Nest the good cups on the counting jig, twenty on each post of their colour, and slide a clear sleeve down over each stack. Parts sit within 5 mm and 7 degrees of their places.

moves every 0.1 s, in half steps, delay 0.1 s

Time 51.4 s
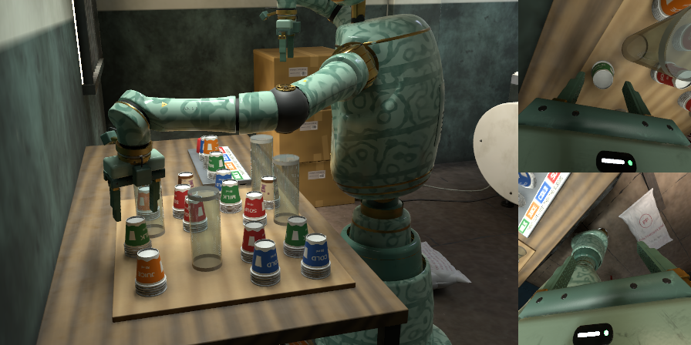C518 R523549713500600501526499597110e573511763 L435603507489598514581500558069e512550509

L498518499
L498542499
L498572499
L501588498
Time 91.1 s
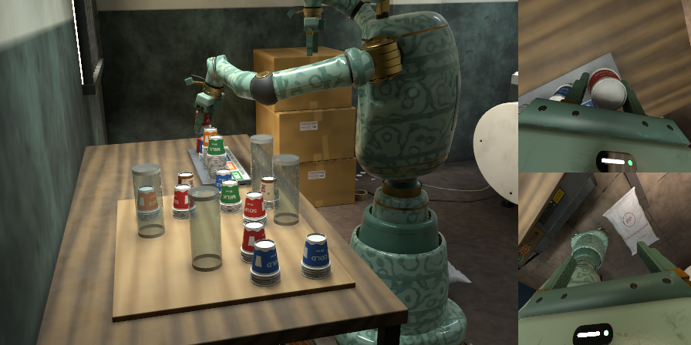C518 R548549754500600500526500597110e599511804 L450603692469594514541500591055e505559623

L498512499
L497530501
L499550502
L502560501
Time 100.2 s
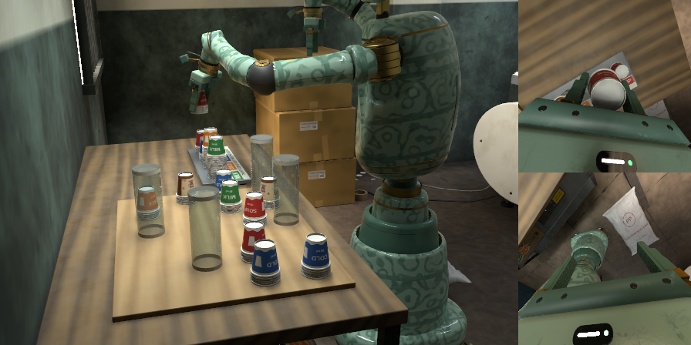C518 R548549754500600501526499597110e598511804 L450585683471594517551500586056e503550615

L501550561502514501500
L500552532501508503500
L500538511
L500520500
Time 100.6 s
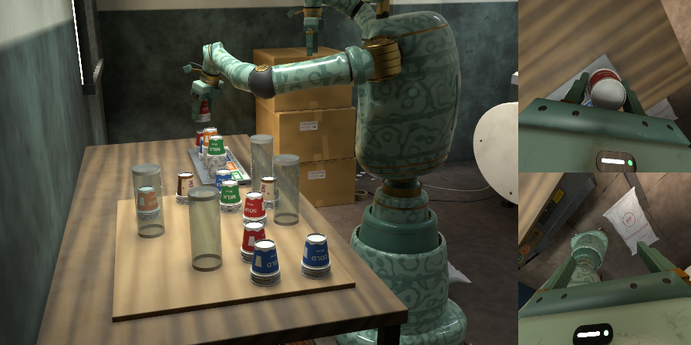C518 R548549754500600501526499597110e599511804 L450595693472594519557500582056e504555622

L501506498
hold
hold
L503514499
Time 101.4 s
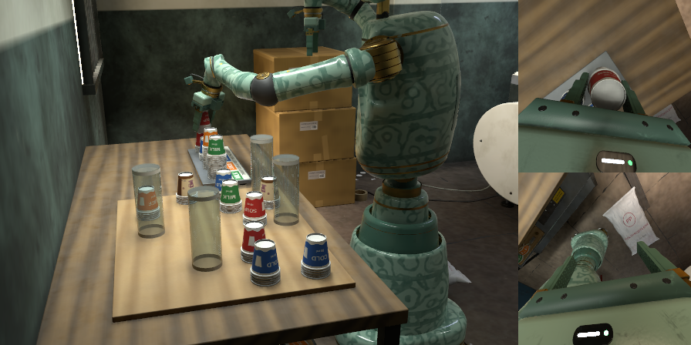C518 R548549754500600500526500597110e599511804 L450606692472594520557500582056e505561622

L502546501
L503526499
L501514498500500500513
hold
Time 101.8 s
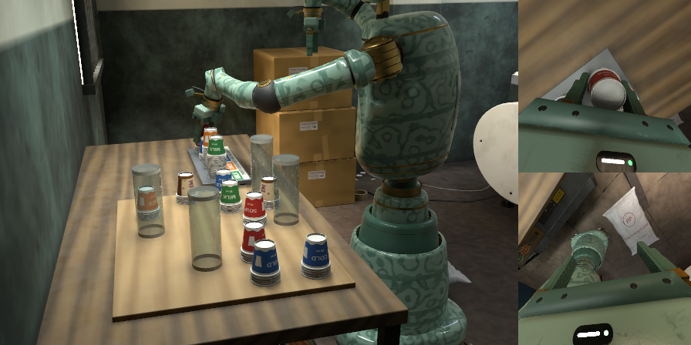C518 R548549754500600500526500597110e599511804 L450613692472594520557500582061e506565622

hold
hold
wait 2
L501472498
L502444494500502500500
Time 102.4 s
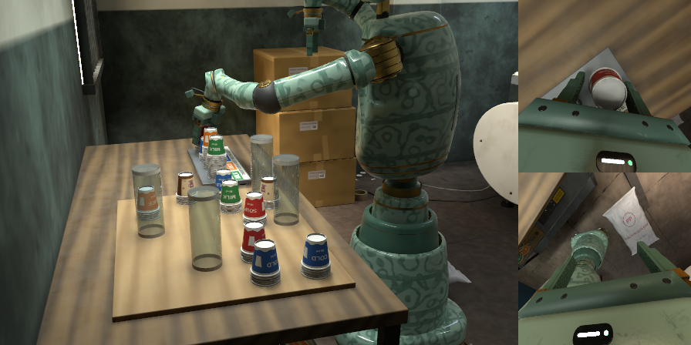C518 R548549754500600500526500597110e599511804 L450613692472594519557500582069e506564622

L506418485500504500500
L509406471500508500500
L515412452500516500500
L521430433501520498500
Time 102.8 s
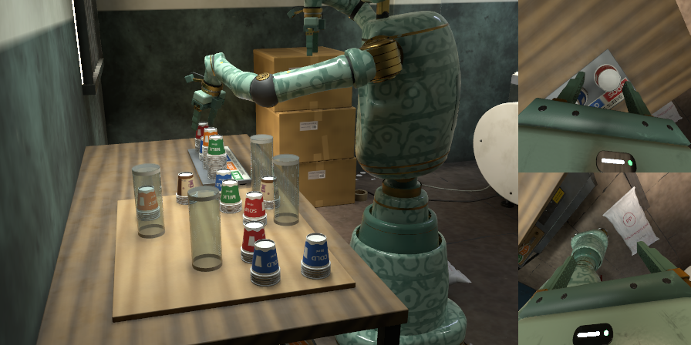C518 R548549754500600500526500597110e599511804 L451596688472594521560500580069e504557614

L526454414499526497500
L530474400498532499500
L533486392500534500500
L534488391501532498500
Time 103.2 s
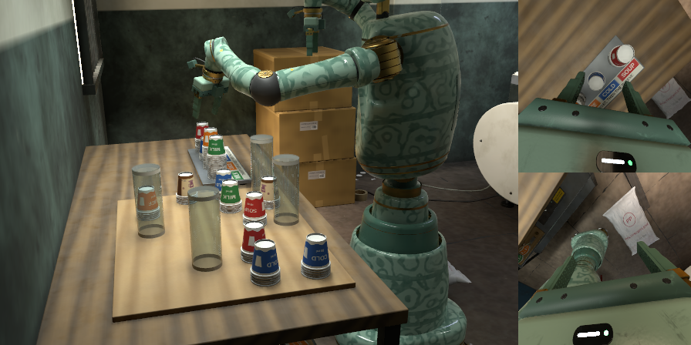C518 R548549754500600500526500597110e599511804 L457587669477594526575501566069e507556593

L536488391499532497500
L536490391499534497500
L535490391499534497500
L536488390501534498500
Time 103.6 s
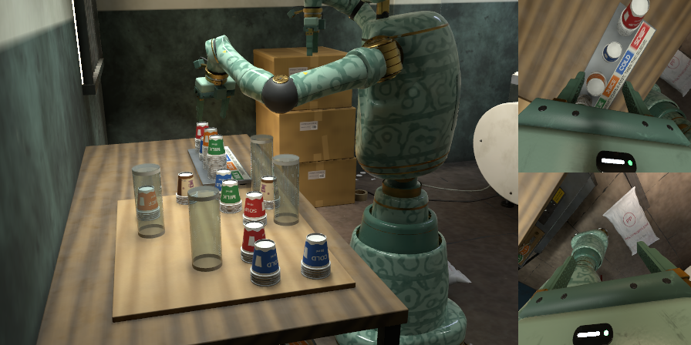C518 R548549754500600500526500597110e599511804 L464585646484594531589500546069e517555572

L536488390500534500500
L536488390498532499500
L536490390499532497500
L534490389501534498500
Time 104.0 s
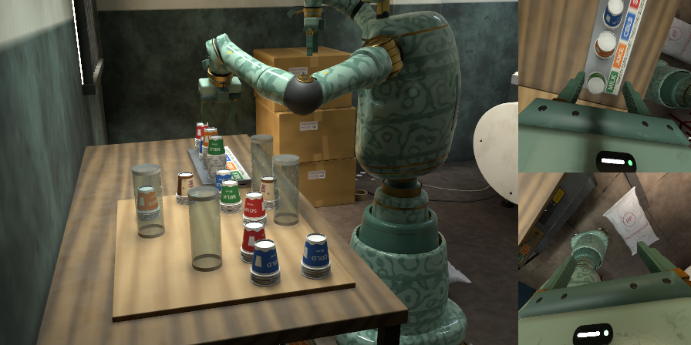C518 R548549754500600500526500597110e599511804 L472582622492594533597501523069e530551557

L534490389500534500500
L536488390498532499500
L536488390499532497500
L537490388499534497500
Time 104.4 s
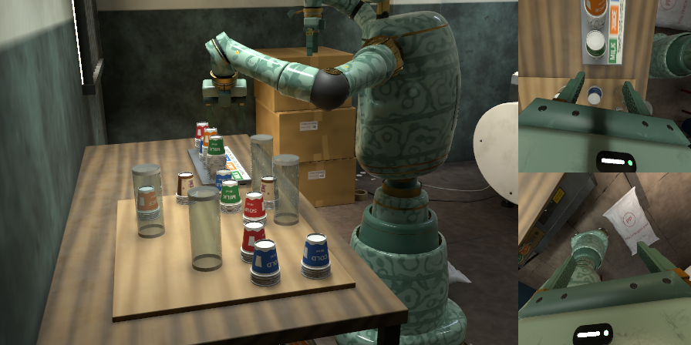C518 R548549754500600500526500597110e599511804 L479580599500594534600501499069e543546547

L537490388500534500500
L537488388500534500500
L537488388498534499500
L536490390498532499500
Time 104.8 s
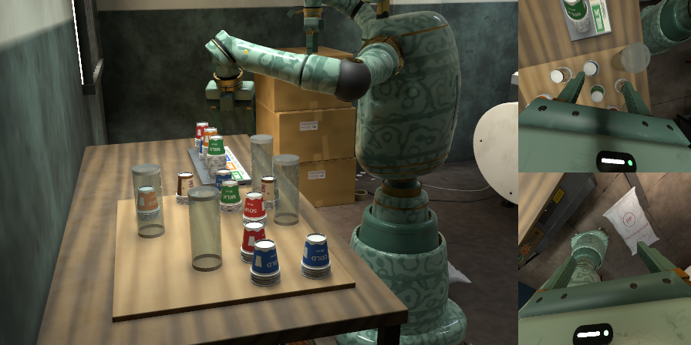C518 R548549754500600500526500597110e599511804 L487577575509594534596501474069e552540543

L535496391498532499500
L536506396498530499500
L530528411498526499500
L523552427498522499500
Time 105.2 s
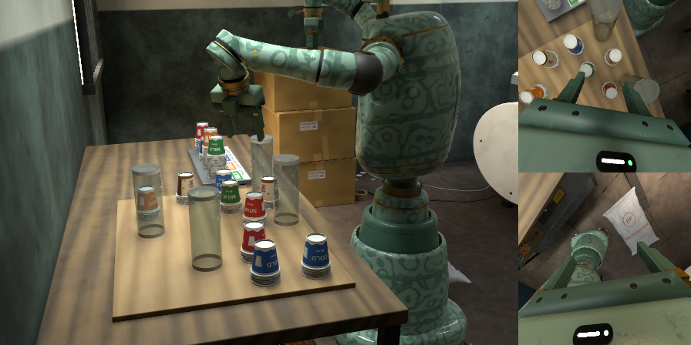C518 R548549754500600500526500597110e599511804 L494577553516594531588501453069e556537541

L517578448498516499500
L512592464498510499500
L508586480
L504568491
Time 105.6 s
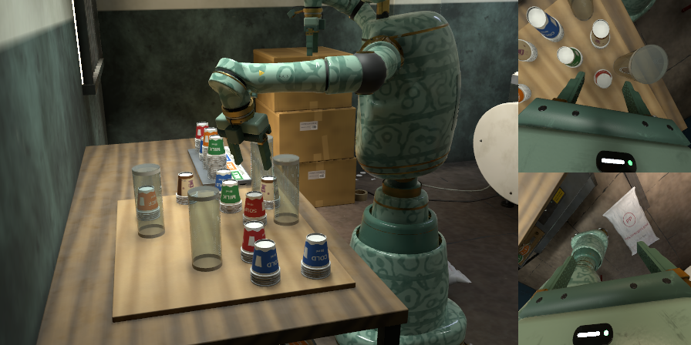C518 R548549754500600500526500597110e599511804 L496594543520594529583500444069e556539541

L502542496
L501520498
hold
hold
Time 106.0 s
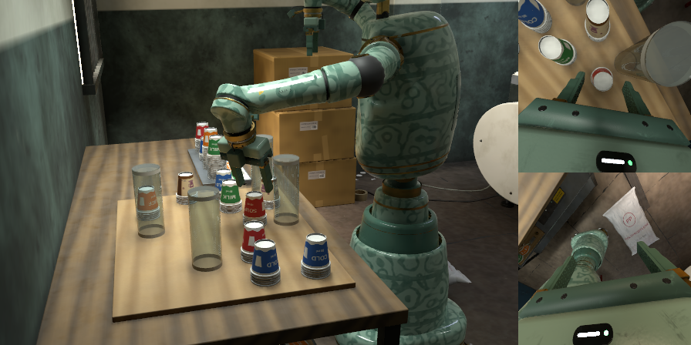C518 R548549754500600500526500597110e599511804 L497602543520594528583500444069e556540541

hold
hold
L501518503
L501542503500502500500
L500574500
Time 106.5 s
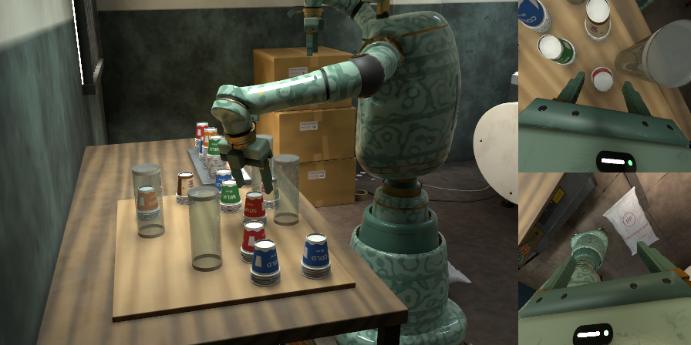C518 R548549754500600501526500597110e599511804 L497605543520594528583500444069e555541542

L501592498
L503572499
L502538501
L500512500
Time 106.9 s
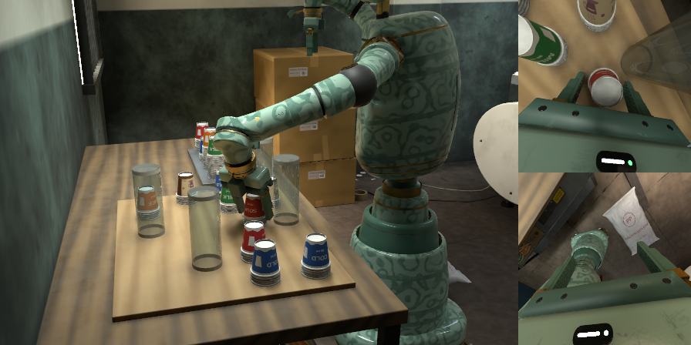C518 R548549754500600501526499597110e599511804 L497621543520594529582500443069e552546543

hold
hold
L502498501499500502484
L502498501
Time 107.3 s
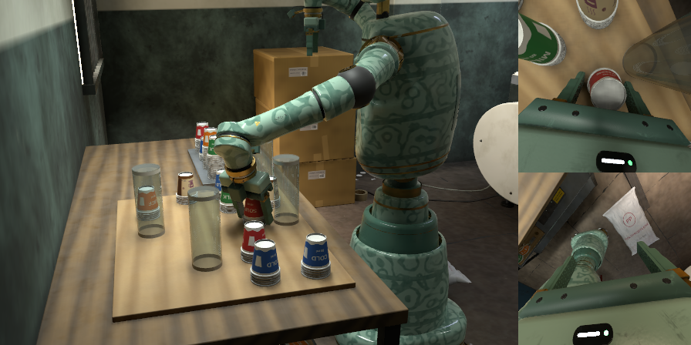C518 R548549754500600501526499597110e599511804 L497622543520594528582500443066e552545543

hold
hold
hold
hold
L499474502
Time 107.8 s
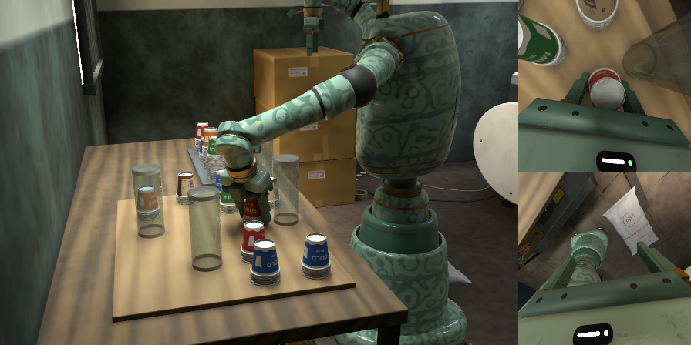C518 R548549754500600501526499597110e599511804 L497622543519594528582500443056e552545543

L497444503500498500500
L491418511500496500500
L484404524501496498500
L472402538501492498500
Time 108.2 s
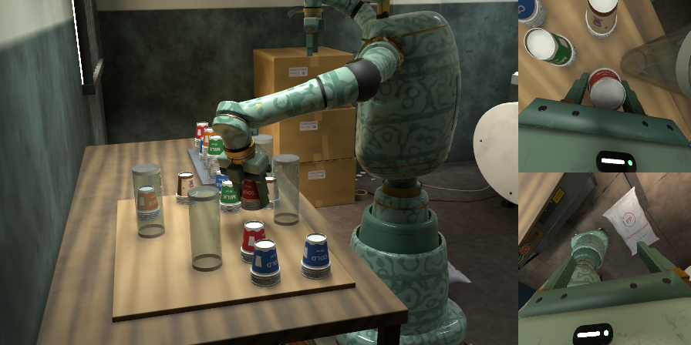C518 R548549754500600501526499597110e599511804 L495606546518594528584500445056e554541542

L462410551501488498500
L452426569503486499500
L447440582502484501500
L444456590500480500500e452516522
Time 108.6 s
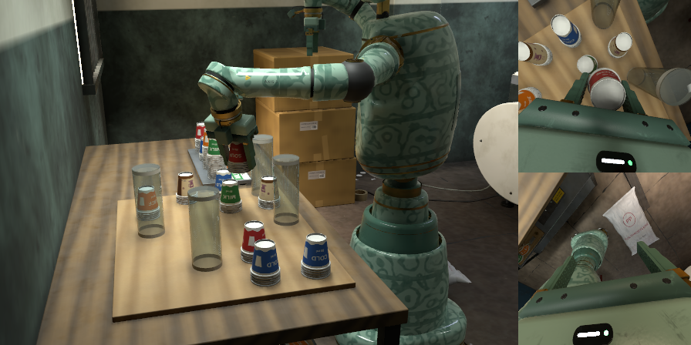C518 R548549754500600501526499597110e599511804 L485589559515594530589500454056e549543544

L442470595501480498500
L442480600503480499500
L445490603502478501500
L448494602500478500500
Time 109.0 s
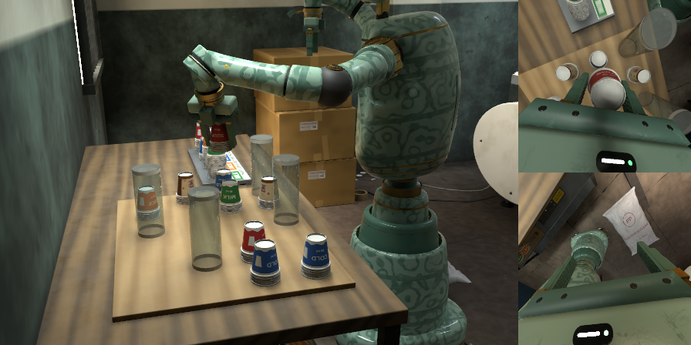C518 R548549754500600501526499597110e598511804 L473585580511594532595500469056e537547551

L452496603500478500500
L454496607501478503500
L457496606501478503500
L461496607500478500500
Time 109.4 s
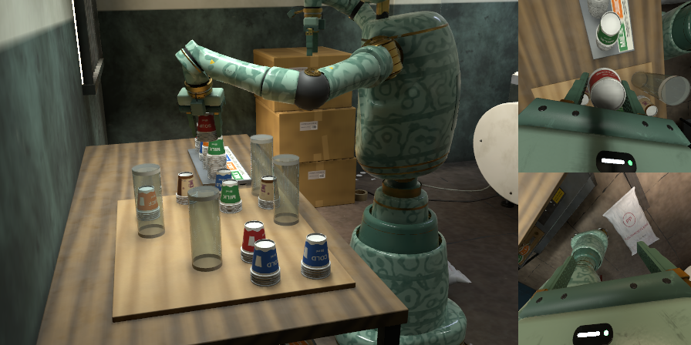C518 R548549754500600501526499597110e598511804 L463584603505594533599500485056e526550560

L464498609500478500500
L466498609501478503500
L471496609501480503500
L475496611502480501500
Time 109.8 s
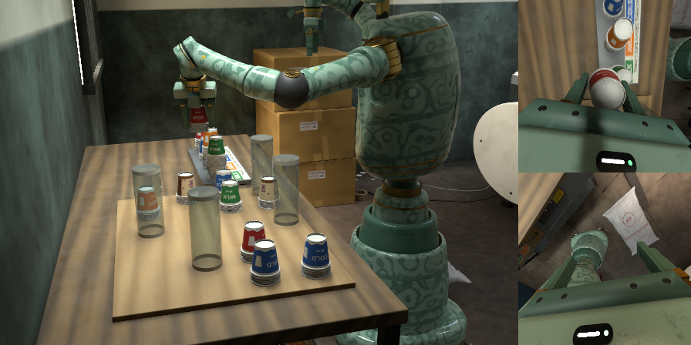C518 R548549754500600501526499597110e598511804 L456584626500594534600500501056e516551573

L477496609500478500500
L481496611499478502500
L485496612499478502500
L487498611502478501500
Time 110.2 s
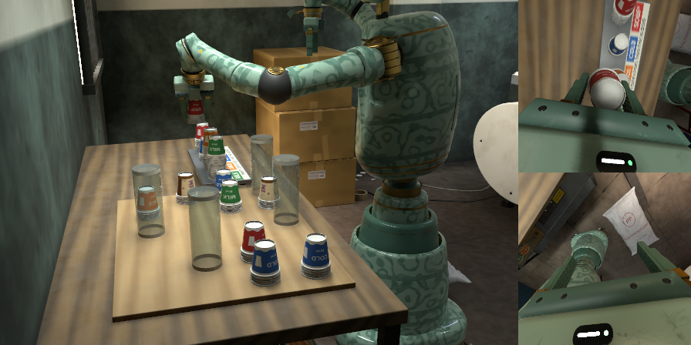C518 R548549754500600501526499597110e598511804 L451583650495594533599500517056e508550588

L490500610502478501500
L493500612501478503500
L498502611499480502500
L501506608500480500500
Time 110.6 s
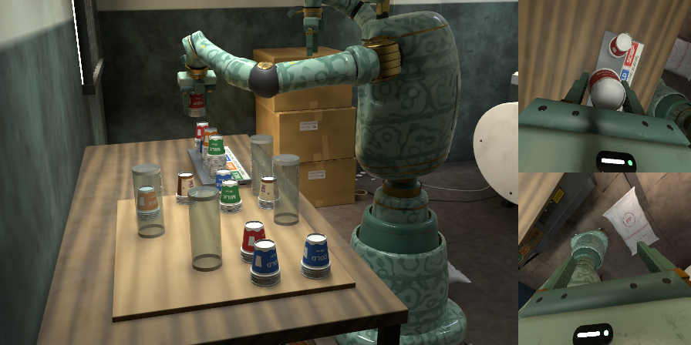C518 R548549754500600501526499597110e598511804 L450583674489594532595500532056e503549606

L502514600500482500500
L503520577501486503500
L503526551501490503500
L501524524
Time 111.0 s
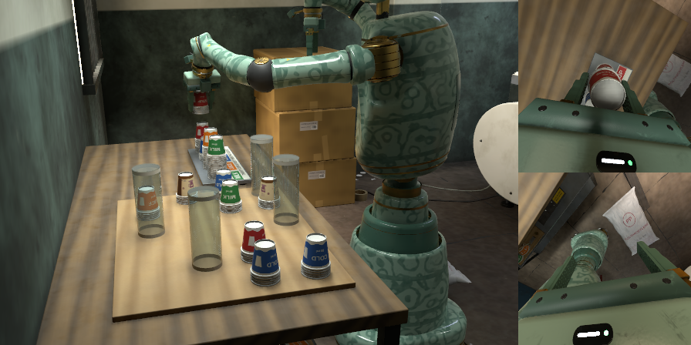C518 R548549754500600501526499597110e598511804 L450587692486594531590500543056e503549620

L500514506
L501506498
hold
hold
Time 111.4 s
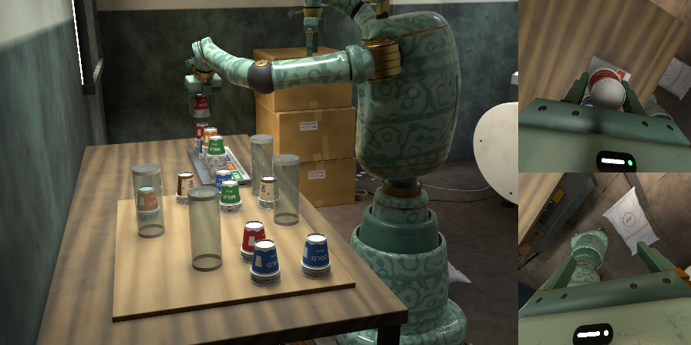C518 R548549754500600501526499597110e599511804 L450589692485594531590500543056e503551621

hold
L503514497
L506532496498500499500
L506554496
L503566499
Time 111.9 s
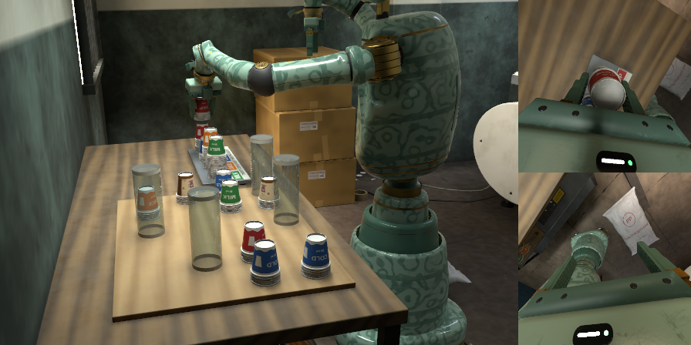C518 R548549754500600500526500597110e599511804 L451594692486594530590500543056e504554620

L503562499
L502548501
L503528499
L501514498500500500513
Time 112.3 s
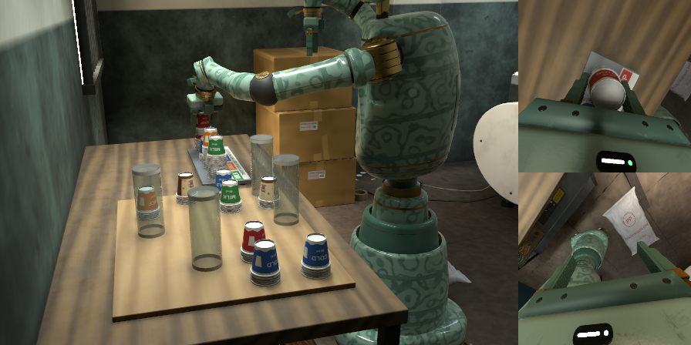C518 R548549754500600500526500597110e599511804 L451606692486594530590500543056e505560620

hold
hold
hold
hold
hold
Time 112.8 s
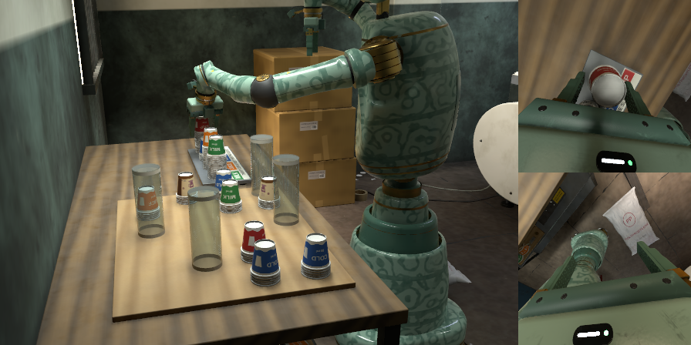C518 R548549754500600500526500597110e598511804 L451607692486594530590500543069e505560620

L502474496500498500500
L503448493
L505426478500494500500e491458470
L510416461500488500500
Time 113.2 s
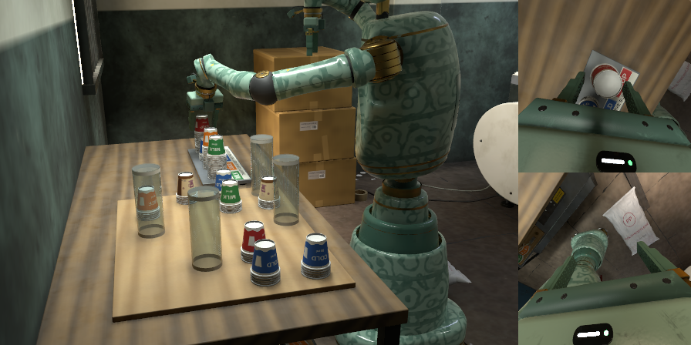C518 R548549754500600500526500597110e598511804 L451598690485594530589500545069e504555617

L514422434500480500500
L519438415500474500500
L520458402500470500500
L522474397501468498500
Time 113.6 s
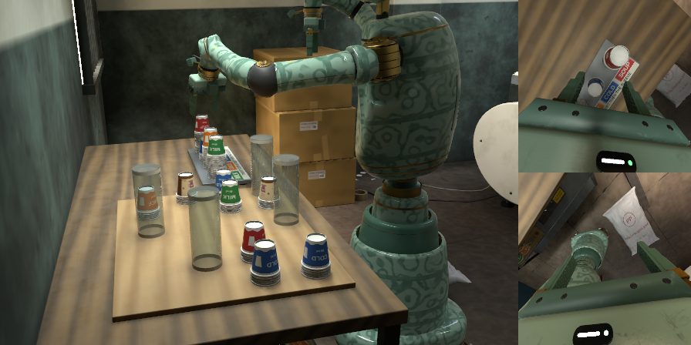C518 R548549754500600500526500597110e599511804 L455585673479594527580501561069e504549599

L522486392499466497500
L524496389499466497500
L525504389498466499500
L525508389500466500500
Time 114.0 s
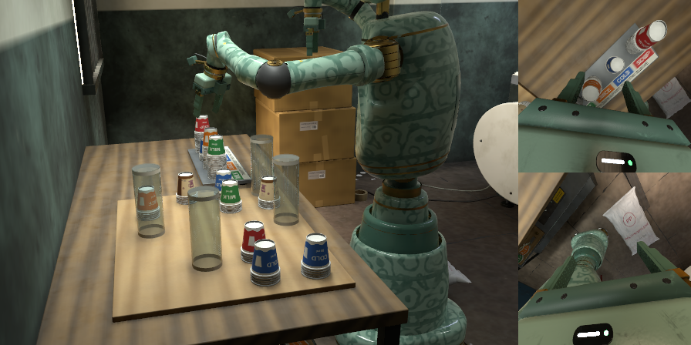C518 R548549754500600500526500597110e599511804 L460583650473594521562501579069e512547579

L525508389501466498500
L524508389499466497500
L525508389499466497500
L526508388500466500500
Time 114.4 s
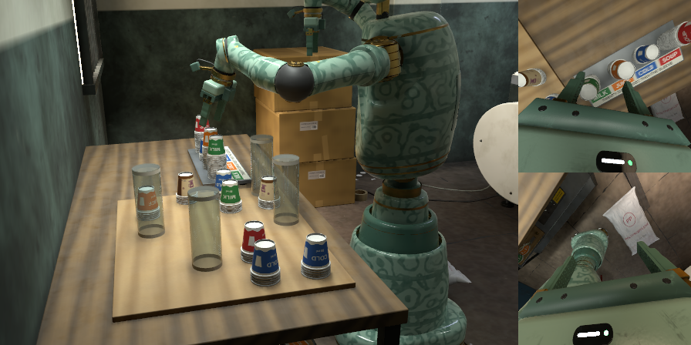C518 R548549754500600500526500597110e599511804 L465585627469594514540500591069e524545562

L526508388500466500500
L526508388498466499500
L525508389498466499500
L525508389498466499500
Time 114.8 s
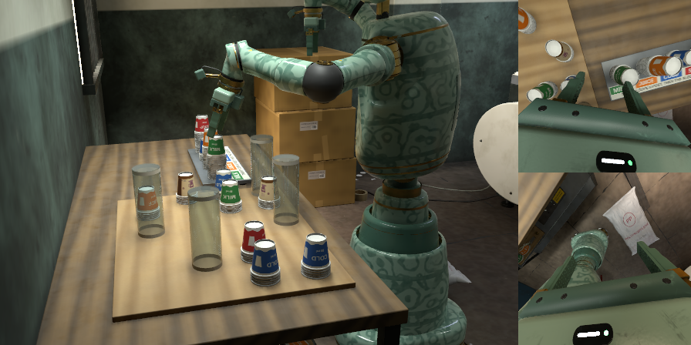C518 R548549754500600500526500597110e599511804 L470587603466594505516500599069e539543549

L527508390500466500500
L527508390500466500500
L527506390500466500500
L527506390498468499500
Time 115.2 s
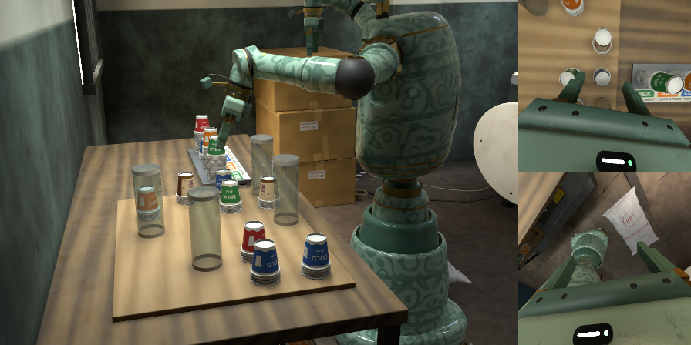C518 R548549754500600500526500597110e599511804 L476589579466594497491500600069e555540542

L527508390498468499500
L527508390500466500500
L527506390500466500500
L529508391498466499500e544496492
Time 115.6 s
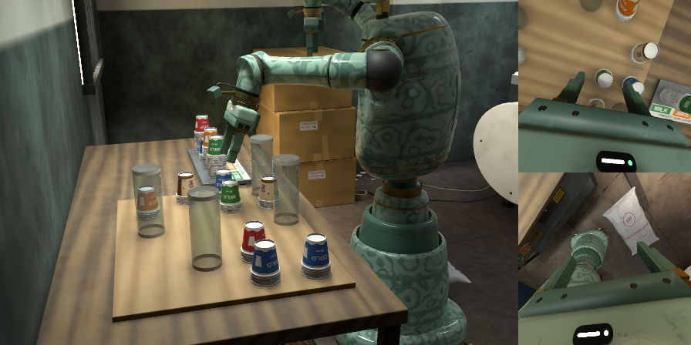C518 R548549754500600500526500597110e599511804 L481591556468594489466500594069e567536539

L529508391498466499500e539500494
L527506392500466500500e534492496
L528508393500466500500e527492498
L528508393499466502500
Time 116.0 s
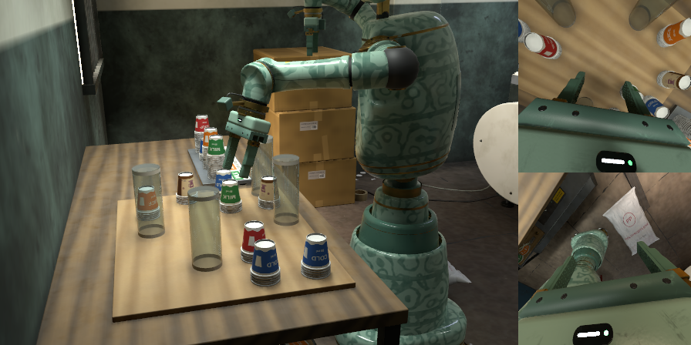C518 R548549754500600500526500597110e599511804 L487593533472594481444500583069e574535538

L529510391497468501500
L530514394498468499500
L529518397498468499500
L525520407500470500500
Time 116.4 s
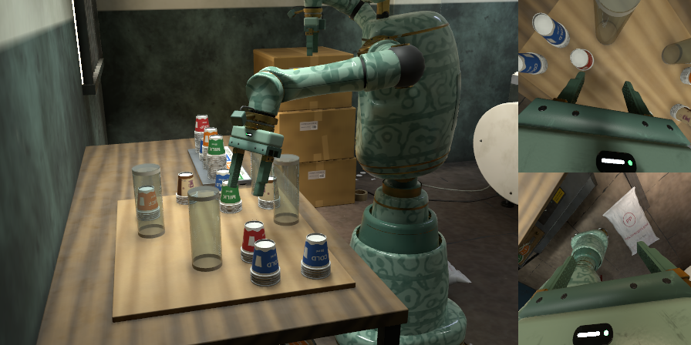C518 R548549754500600500526500597110e599511804 L493596510478594475425500566069e575534538

L520526428499478502500
L513528453497486501500
L507522477498492499500
L502514494
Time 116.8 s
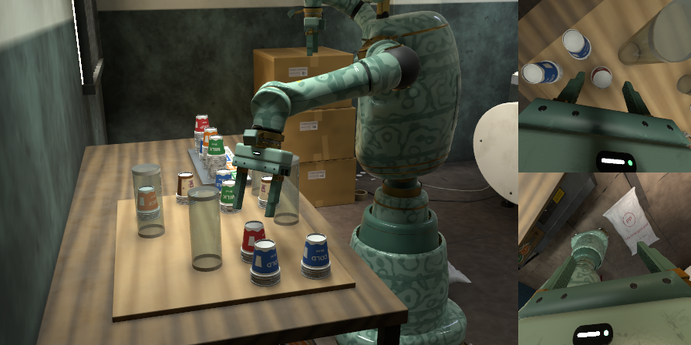C518 R548549754500600500526500597110e599511804 L496601498481594472418500557069e573535538

L500508500
hold
hold
L499498502
L499502502
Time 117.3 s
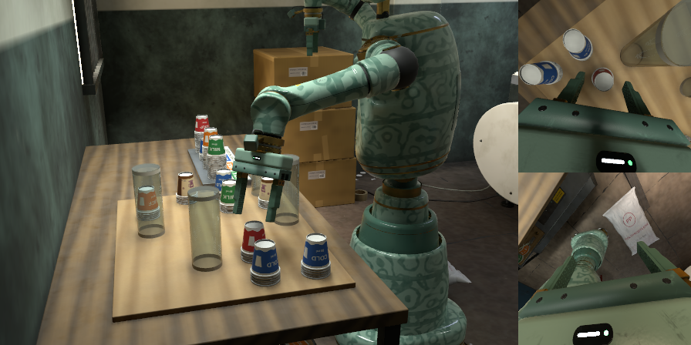C518 R548549754500600501526499597110e599511804 L496602498481594472417500556069e572535538

L497518501
L496540500
L497572501
L500592500
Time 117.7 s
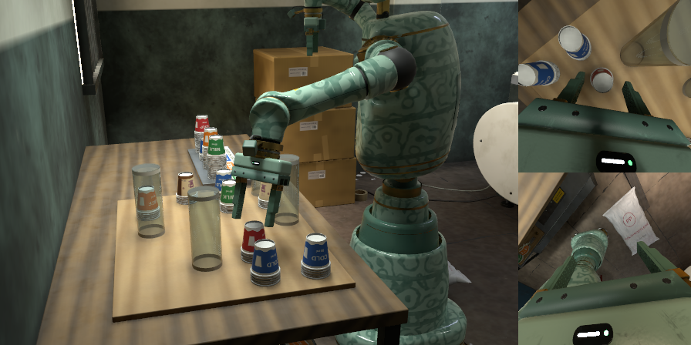C518 R548549754500600501526500597110e599511804 L495609498481594472417500556069e569536538

L500574500
L502540501
L502514501
hold
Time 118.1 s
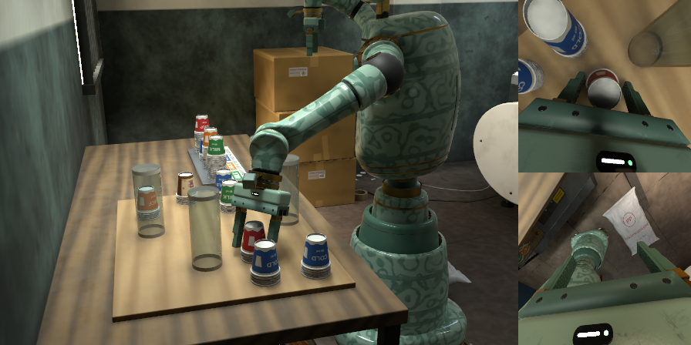C518 R548549754500600500526500597110e599511804 L495622498481594472417500556069e565539539

L500500500
L500500500500502500484
hold
hold
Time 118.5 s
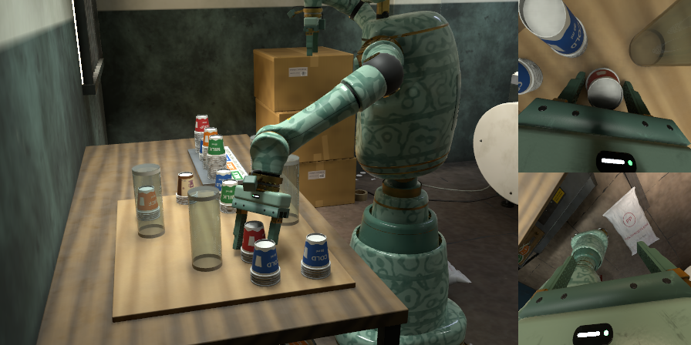C518 R548549754500600501526499597110e599511804 L495622498481594472418500557055e565539539

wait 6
L501500503
hold
hold
hold
L499474502e514500497
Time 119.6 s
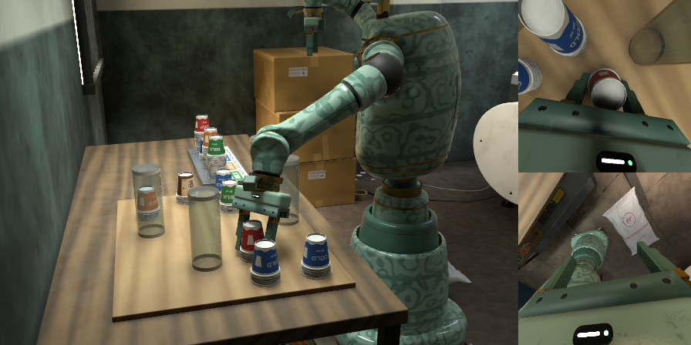C518 R548549754500600501526499597110e599511804 L495622499481594472418500557055e565539539

L500446506
L495424522500504500500
L491414539500510500500
L485416559500516500500
